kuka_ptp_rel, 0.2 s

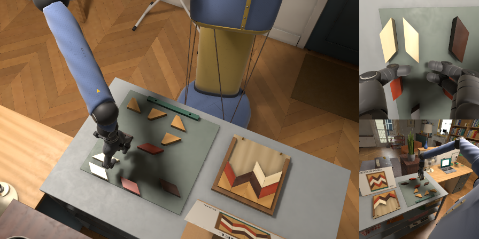R joints 101 46 -126 94 -61 5 -24, 794 -389 67, 1 0 -100, -95 32 -1, 36, tips 0 -30 159, 15 28 161, -15 28 160. Torso joints 810. Camera 1303 -52 1411, -48 -7 -88, -18 98 2

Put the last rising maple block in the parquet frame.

PTP_REL {A1 -1.21, A2 2.62, A3 1.57, A4 -2.12, A5 -1.12, A6 -0.16, A7 -7.04}
GRIP(36.2)
SET_torso({t1 -2.8})
